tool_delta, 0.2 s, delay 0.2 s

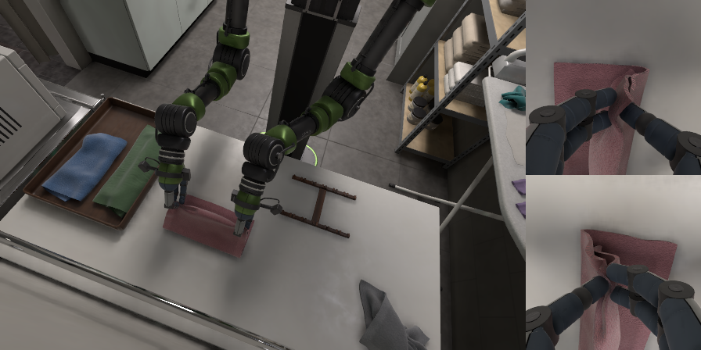R -180 686 286, -4 97 -25, 13 25 96, 0, tips 0 -13 144, 12 3 146, -12 3 146. L 7 687 218, -8 97 -24, -31 -25 -92, 3, tips 0 14 144, 12 -5 147, -12 -7 146. Base. Camera 1628, 8 87 48, 100 -9 0

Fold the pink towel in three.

R496521516523500499500t500514494i500490495m500489495 L500479516477500500497t500487495i500512494m500509496 B500500500
